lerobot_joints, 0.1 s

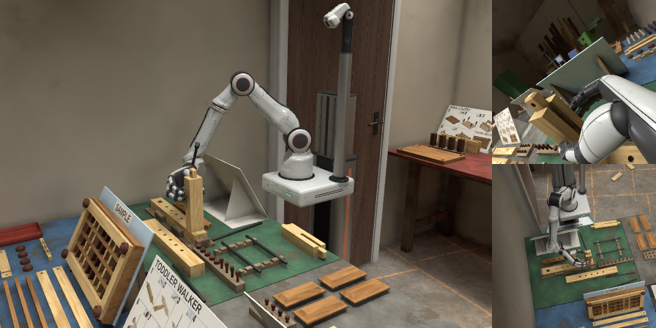R joints 27 39 114 -61 -88 135, 619 35 965, 0 96 -26, 100 0 -1, 62, tips 22 25 177, 34 109 178, 9 109 178, -14 60 81, -32 59 74. Torso joints 523. Base. Camera 1351 1583 1595, -52 -81 -29, -84 54 0
{"j1.pos": 27.1, "j2.pos": 38.8, "j3.pos": 113.6, "j4.pos": -60.5, "j5.pos": -87.9, "j6.pos": 135.1, "grip.pos": 46, "thumb_x.pos": 22.0, "thumb_y.pos": 25.3, "thumb_z.pos": 176.7, "index_x.pos": 34.1, "index_y.pos": 109.0, "index_z.pos": 177.9, "middle_x.pos": 9.1, "middle_y.pos": 108.6, "middle_z.pos": 178.2, "ring_x.pos": -14.3, "ring_y.pos": 59.9, "ring_z.pos": 80.6, "little_x.pos": -31.6, "little_y.pos": 59.0, "little_z.pos": 73.5, "t1.pos": 523.4, "forward.pos": 0.0, "left.pos": 0.0, "turn_left.pos": 0.0}

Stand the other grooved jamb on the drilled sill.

{"j1.pos": 29.7, "j2.pos": 34.0, "j3.pos": 112.6, "j4.pos": -64.9, "j5.pos": -87.8, "j6.pos": 139.7, "grip.pos": 54, "thumb_x.pos": 21.2, "thumb_y.pos": 18.7, "thumb_z.pos": 176.7, "index_x.pos": 34.1, "index_y.pos": 113.6, "index_z.pos": 177.9, "middle_x.pos": 9.1, "middle_y.pos": 114.4, "middle_z.pos": 178.2, "ring_x.pos": -14.3, "ring_y.pos": 58.0, "ring_z.pos": 87.4, "little_x.pos": -30.6, "little_y.pos": 56.6, "little_z.pos": 80.1, "t1.pos": 523.5, "forward.pos": 0.1, "left.pos": 0.0, "turn_left.pos": 0.0}
